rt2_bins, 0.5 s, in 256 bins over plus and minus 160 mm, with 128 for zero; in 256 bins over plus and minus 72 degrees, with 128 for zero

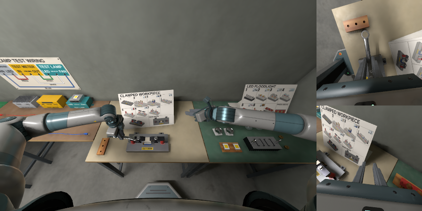R 579 -212 227, 62 35 -70, 50 -87 0, 28. L 456 246 117, 0 0 -100, 100 -10 0, 17. Base. Head 0 48. Camera 134 0 792, 67 0 -75, 0 -100 0

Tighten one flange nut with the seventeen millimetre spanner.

0 128 128 128 128 128 128 199 130 120 128 128 128 128 255 128 128 128 128 128
